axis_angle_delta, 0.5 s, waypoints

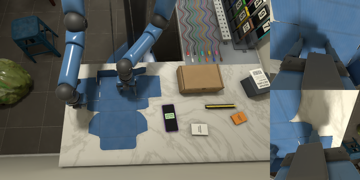R 626 -146 35, 0 1 -100, 33 -94 -1, 0. L 487 75 17, 18 4 -98, 23 -97 0, 80. Base. Camera 741 185 857, -30 -7 -95, -21 98 -1

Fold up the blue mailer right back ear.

right position: 0.8 -0.2 -2.6; rotation: -0.78 -0.32 0.53 0.5
left position: -0.4 0.1 -1.5; rotation: -0.27 0.83 -0.49 0.8; gripper: 8.0
base: 0.0 0.0 0.0
